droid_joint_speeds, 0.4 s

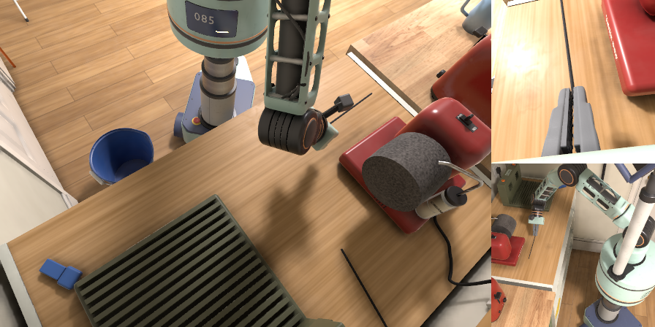R joints -23 59 -4 87 49 71 30, 471 329 966, -56 50 -66, 67 74 0, 2. Torso joints 263. Camera 872 142 1516, -44 3 -90, -15 98 10

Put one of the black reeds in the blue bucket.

[0.27, -0.24, -0.08, 0.63, 0.25, -0.25, -0.28, 1.00, 0.000]
